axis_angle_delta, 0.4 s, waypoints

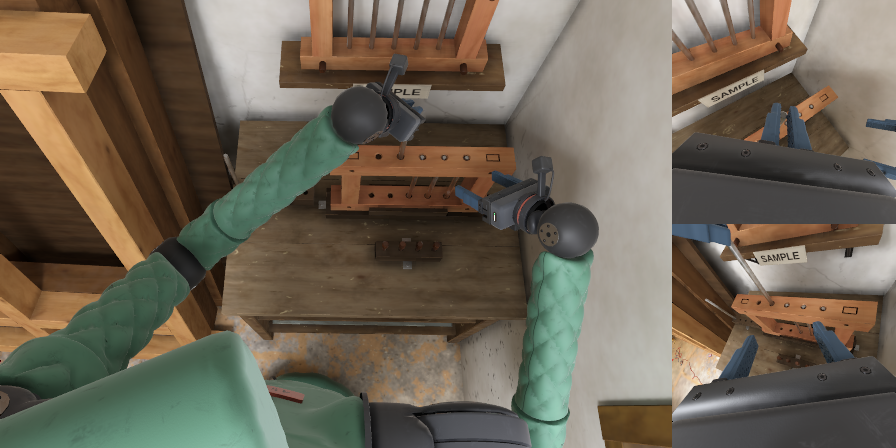R 549 -390 421, 66 44 -61, 45 -88 -15, 78. L 680 -257 478, 53 -52 -67, -70 -72 1, 11. Base. Camera 141 -118 1271, 35 0 -94, 2 -100 0

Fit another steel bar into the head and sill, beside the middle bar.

right position: 0.0 0.0 0.0
left position: -0.1 0.0 -10.7; rotation: 0.47 0.79 -0.39 0.1; gripper: 0.0
base: 0.0 0.0 0.0
